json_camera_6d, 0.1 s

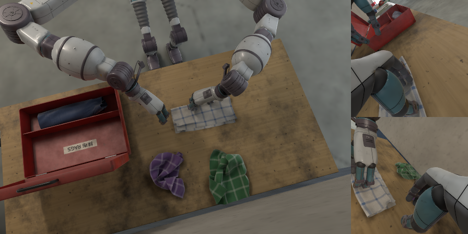R -74 -13 1145, 16 41 90, 72 57 -39, 36, tips 21 30 153, 30 86 154, 6 86 155. L 128 -65 1265, 4 30 95, 98 -22 2, 49, tips 21 -23 153, 30 -93 155, 6 -93 154. Base. Camera 2020, -4 -29 -96
{"right": {"position": [-0.074, -0.013, 1.145], "rotation": [0.673, -0.711, 0.204, 0.722, 0.572, -0.390], "gripper": 0.036, "thumb": [0.021, 0.030, 0.153], "index": [0.030, 0.086, 0.154], "middle": [0.006, 0.086, 0.155]}, "left": {"position": [0.128, -0.065, 1.265], "rotation": [-0.214, -0.930, 0.298, 0.976, -0.217, 0.022], "gripper": 0.049, "thumb": [0.021, -0.023, 0.153], "index": [0.030, -0.093, 0.155], "middle": [0.006, -0.093, 0.154]}, "base": [0.000, 0.000, 0.000]}

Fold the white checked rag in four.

{"right": {"position": [-0.074, -0.013, 1.145], "rotation": [0.673, -0.711, 0.204, 0.722, 0.572, -0.390], "gripper": 0.036, "thumb": [0.021, 0.029, 0.154], "index": [0.030, 0.086, 0.155], "middle": [0.006, 0.086, 0.154]}, "left": {"position": [0.127, -0.065, 1.268], "rotation": [-0.205, -0.931, 0.301, 0.978, -0.207, 0.027], "gripper": 0.050, "thumb": [0.022, -0.023, 0.153], "index": [0.030, -0.093, 0.155], "middle": [0.006, -0.092, 0.154]}, "base": [0.000, 0.000, 0.000]}
